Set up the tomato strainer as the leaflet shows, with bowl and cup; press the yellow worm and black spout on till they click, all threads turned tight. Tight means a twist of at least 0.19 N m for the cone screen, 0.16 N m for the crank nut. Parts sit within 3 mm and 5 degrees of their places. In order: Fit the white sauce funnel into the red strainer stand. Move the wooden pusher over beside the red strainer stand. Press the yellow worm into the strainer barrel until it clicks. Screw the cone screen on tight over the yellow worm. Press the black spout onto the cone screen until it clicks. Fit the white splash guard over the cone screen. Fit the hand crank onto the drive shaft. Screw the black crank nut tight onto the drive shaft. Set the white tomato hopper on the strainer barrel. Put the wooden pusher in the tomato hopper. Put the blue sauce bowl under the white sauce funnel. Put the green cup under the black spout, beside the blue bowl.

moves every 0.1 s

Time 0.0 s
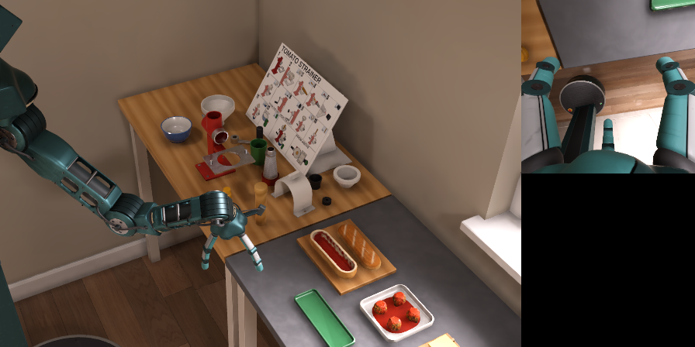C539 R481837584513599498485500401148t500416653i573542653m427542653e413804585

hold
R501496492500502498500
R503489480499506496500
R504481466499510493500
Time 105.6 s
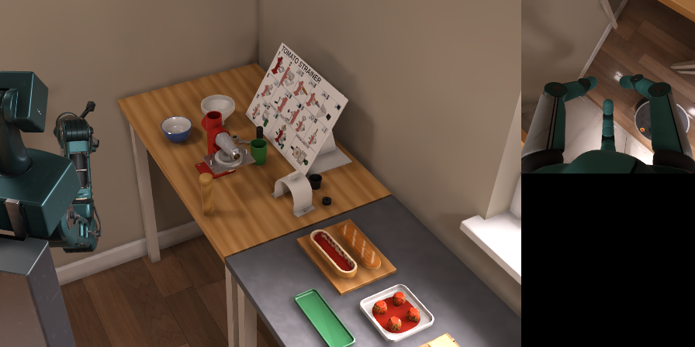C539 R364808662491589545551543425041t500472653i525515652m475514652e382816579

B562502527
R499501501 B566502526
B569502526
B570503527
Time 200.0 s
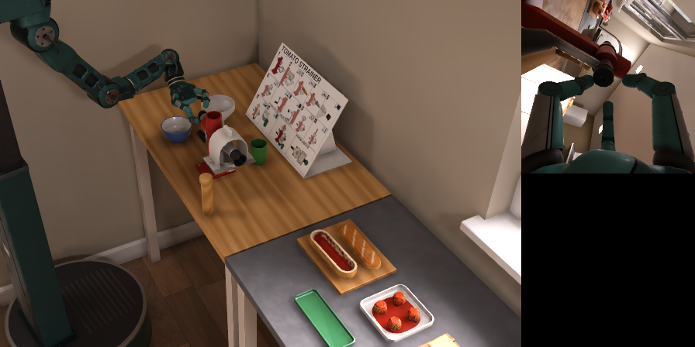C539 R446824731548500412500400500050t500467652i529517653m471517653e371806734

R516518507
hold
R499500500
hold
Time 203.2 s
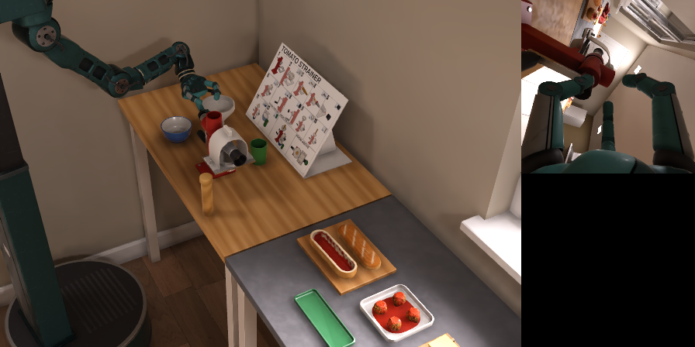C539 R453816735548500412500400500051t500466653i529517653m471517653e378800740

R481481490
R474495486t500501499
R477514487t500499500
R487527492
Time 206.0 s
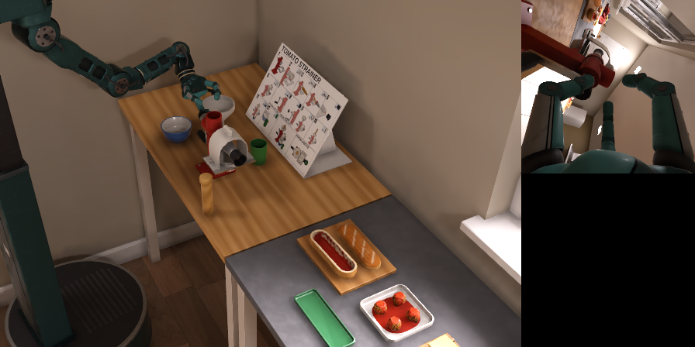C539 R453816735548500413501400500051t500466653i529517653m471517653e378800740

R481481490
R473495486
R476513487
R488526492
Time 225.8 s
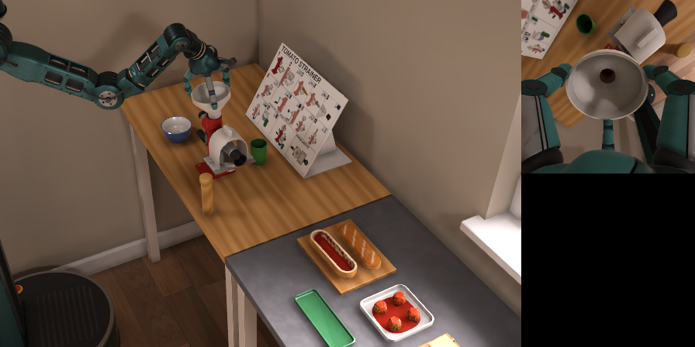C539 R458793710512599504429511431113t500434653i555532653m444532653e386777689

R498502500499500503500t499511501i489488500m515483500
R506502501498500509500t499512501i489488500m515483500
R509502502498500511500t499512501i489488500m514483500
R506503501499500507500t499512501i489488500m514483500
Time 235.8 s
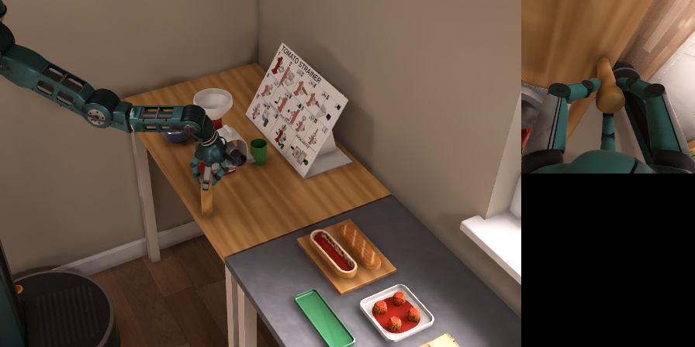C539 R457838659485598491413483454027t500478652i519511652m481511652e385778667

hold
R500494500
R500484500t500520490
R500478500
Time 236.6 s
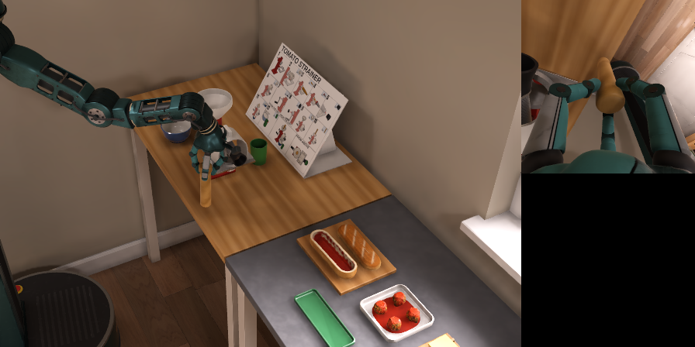C539 R457828659485598491413483454027t500479652i519511652m481511652e386777667

hold
hold
hold
R504485502499496498500
R508468504498491496500
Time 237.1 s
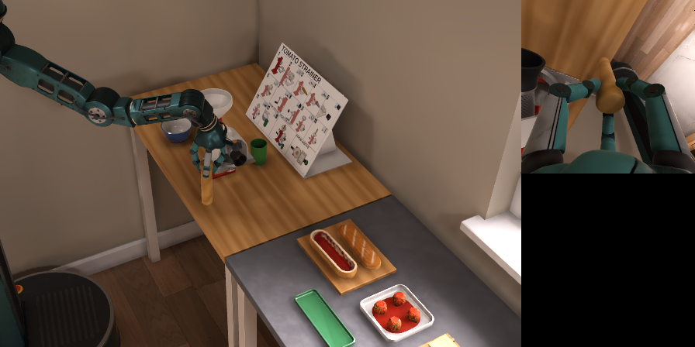C539 R458823659488599490415484450027t500479652i519511652m481511652e386776667

R510453507497487494500
R511444510497484493500
R512439514497483492500
R511438517498483492500
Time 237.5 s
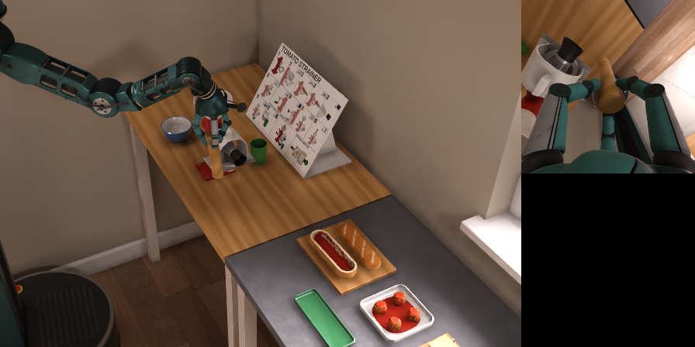C539 R464799664502599484428491432027t500479652i519511652m481511652e390770669

R509441523499483494500
R508444529499483495500
R506447535499484498500
R503450541500485501500
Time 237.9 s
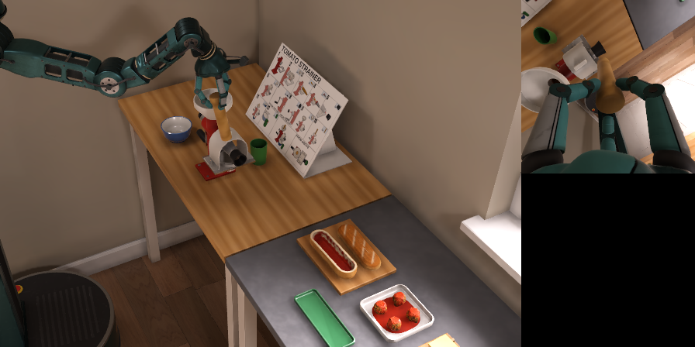C539 R467775678512598485447493416027t500479652i519511652m481511652e395756674

R499456546500487504500
R496462550500488506500
R492475552501488509500
R489490552501489510500
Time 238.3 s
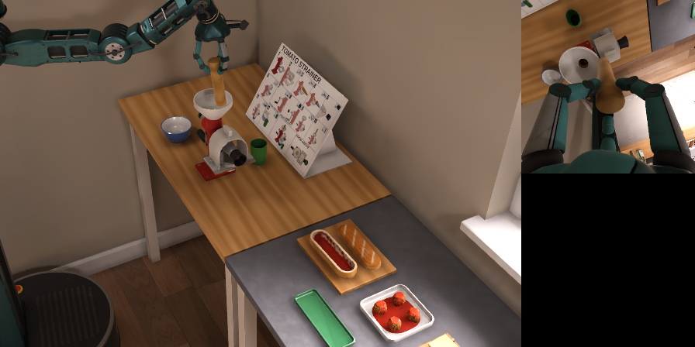C539 R464761700504599487465489407027t500479652i519511652m481511652e398736685

R489506544501492509500
R492517532502494507500
R496525517
R499528504
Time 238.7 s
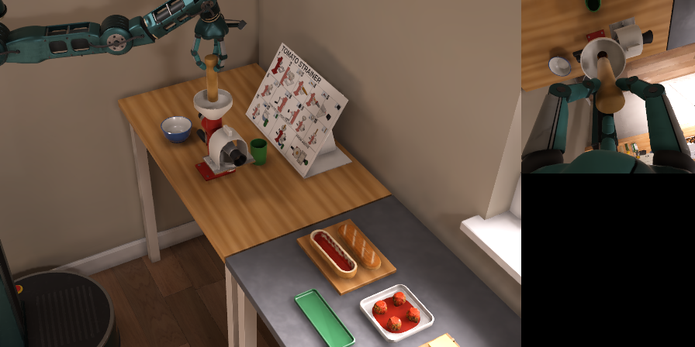C539 R460769712496599488473487405027t500479652i519511652m481511652e397734692

R500527499
R500522499500500500500
R500513500
hold
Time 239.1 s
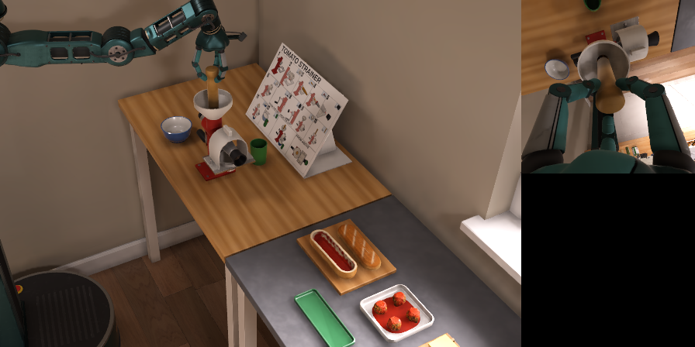C539 R460777712496599488473487405027t500479652i519511652m481511652e397742692

hold
hold
hold
hold
hold
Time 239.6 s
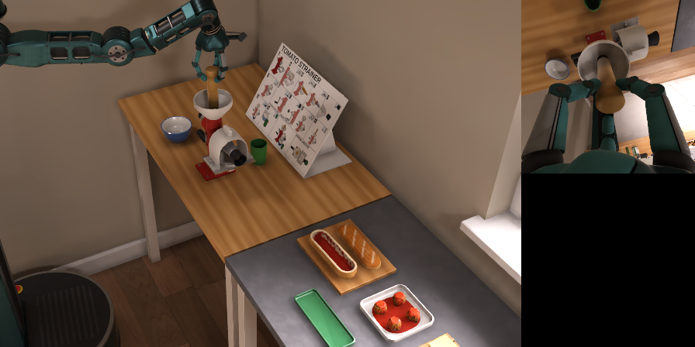C539 R460777712496599488473487405027t500479652i519511652m481511652e397742692

hold
hold
R499509500
R499518500
R500520500
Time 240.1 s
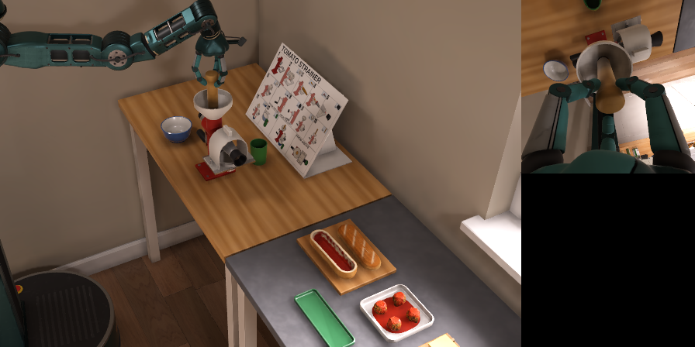C539 R460782712496599488473487405027t500479652i519511652m481511652e396746692

R500517500
R499515500501500499500
R499513499501500498500
R499512499501500498500
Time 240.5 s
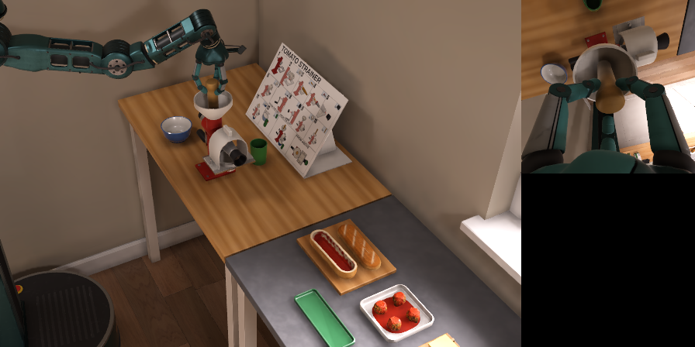C539 R460789711498599489472489405027t500479652i519511652m481511652e395752692

R500510500
hold
hold
R500500500
hold
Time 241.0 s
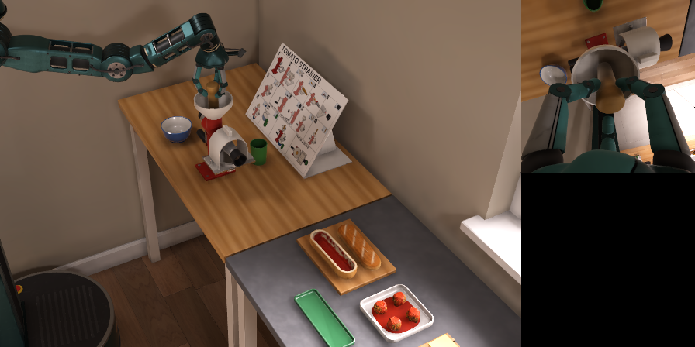C539 R460791711499599489472489405027t500479652i519511652m481511652e395755692

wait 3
Rt500511495i487492494m514491493
Rt500499500i499500500m501500500
Ri501500500m499500500
Rt500499500i501501500m499501500
Rt500499500i501501500m499501500
Rt500498500i502501500m498501500
Rt500491500i508504500m492505500
Rt500487500i511506500m489507500
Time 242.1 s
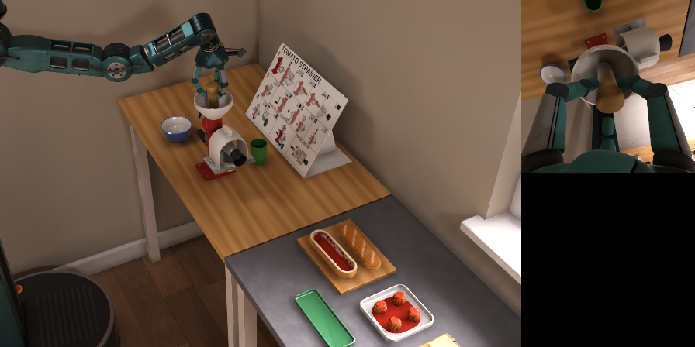C539 R460791711499599489472489404037t500474652i523513652m477513653e395755692

hold
hold
hold
hold
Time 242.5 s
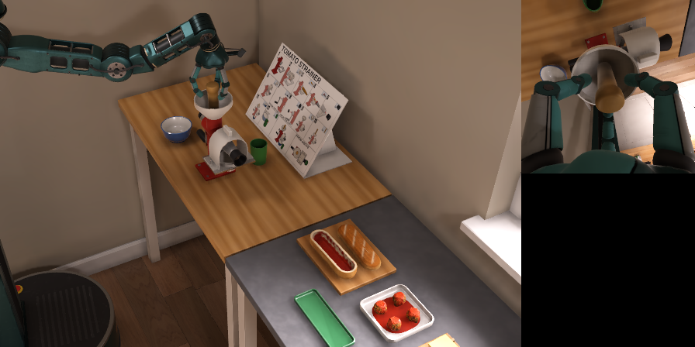C539 R460791711499599489472489404058t500463652i532518653m468519653e395755692

R500495500
R500487500
R500480501
R500477501
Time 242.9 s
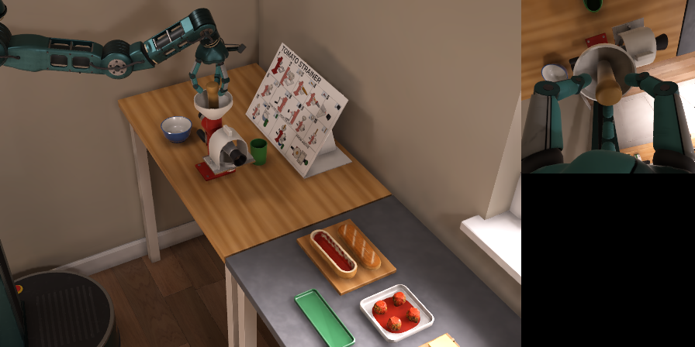C539 R460786711499599489472489404058t500463652i532519653m467519653e395752692

R499478500
R499480500
R500485500
hold
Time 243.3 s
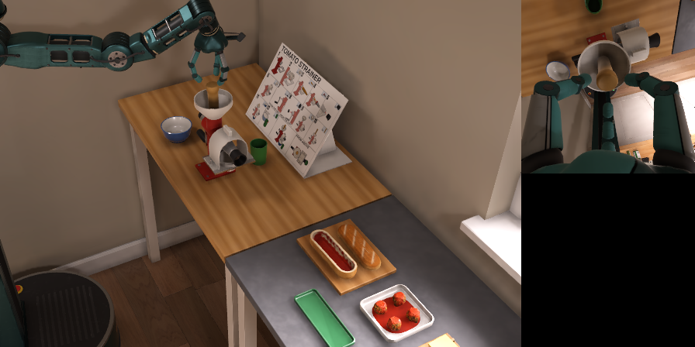C539 R460777712499599489472489404058t500463652i532519653m467519653e396746692

hold
hold
hold
hold
R498497512494495497500t500505500i495497500m506497500
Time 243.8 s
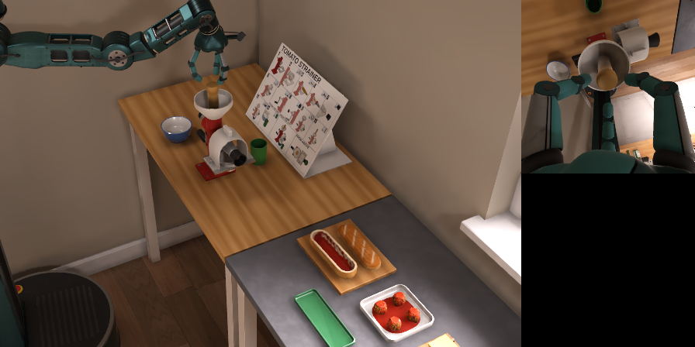C539 R460777712499599488473488404058t500463652i532519653m467519653e396745692

R495497526488490493500t500511500i490494500m511494500
R492506539483484489500t500512500i490494500m511493500
R490518545479480487500t500506500i496498500m504498499
R487531543477477486500t500511496i486492494m514492493
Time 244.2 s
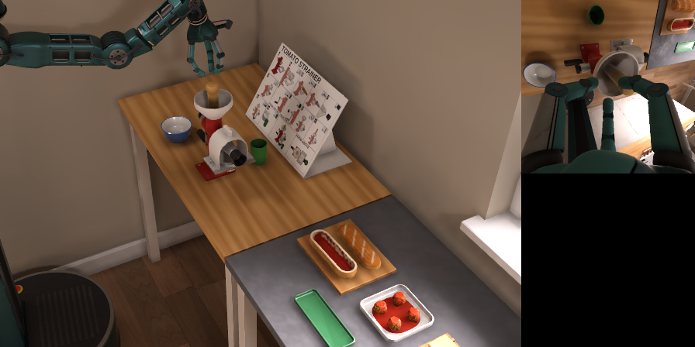C539 R457781728523591465494466406036t500474652i523513653m477513652e391754708

R484541536478476487500t500502500i498499500m503498500
R480547527479475489500t500506498i491495497m508495497
R477547519479474491500t500518492i478487487m521488487
R474547514479473493500t500500501i499500500m501500500
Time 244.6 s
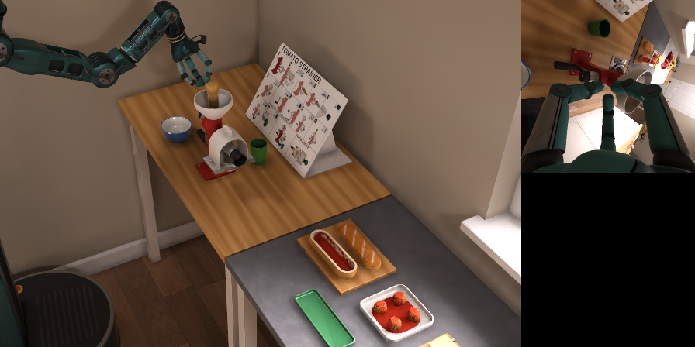C539 R448801739553571454520437425003t500488647i507504646m493504645e375778719

R471546511480472494500t500509496i488493494m512493494
R469544507481471496500t500489505i513507507m487507507
R468542504480471498500t500493503
R467540503480471498500m488507506
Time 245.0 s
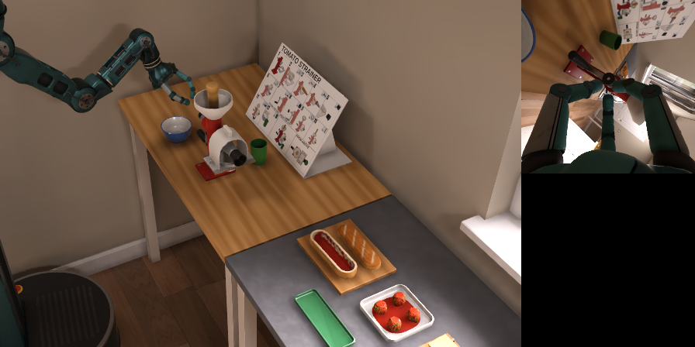C539 R435820742576554464541417461022t500480651i516509651m484509651e355799716

R466539502481471499500
R465539501481471500500
R466539501482471500500
R467537501483471499500
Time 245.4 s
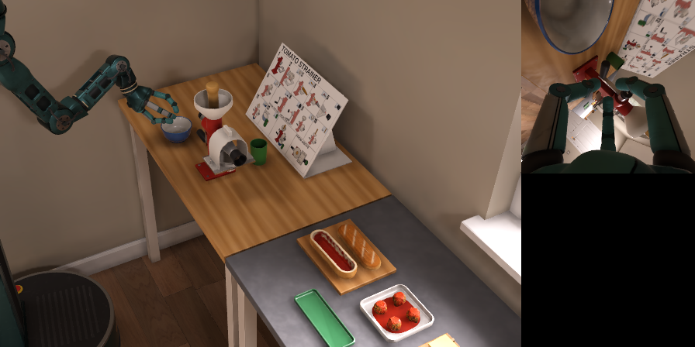C539 R420837742588546487547412506028t500478652i519511652m481511653e337812706

R470535501484473499500
R477528501488479500500
R486519501492486500500
R493509501496493500500
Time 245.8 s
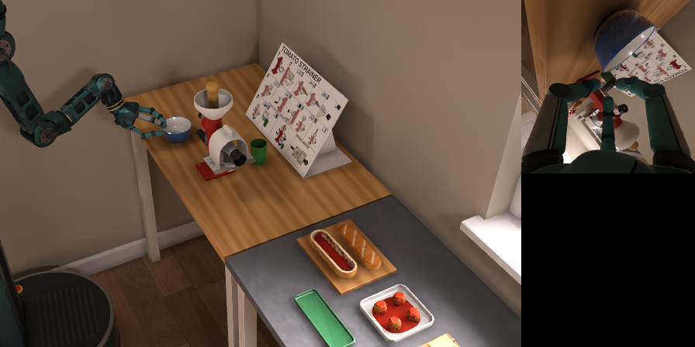C539 R411847743590544506540414533028t500478652i519511652m481511653e325818696

R498503501
hold
hold
hold
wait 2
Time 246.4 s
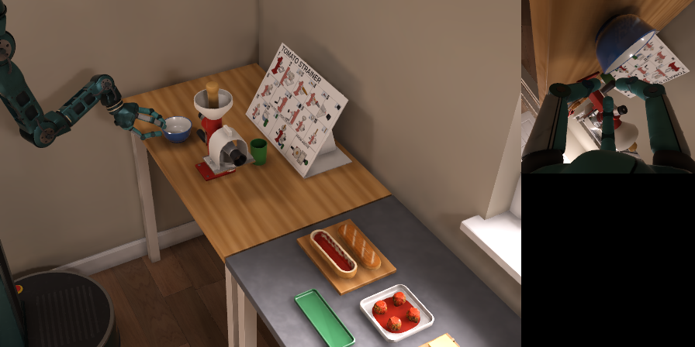C539 R411848743590544506540414533028t500478652i519511652m481511653e325818695

R507507501500500501500
R514513502
R515514501
R513514501
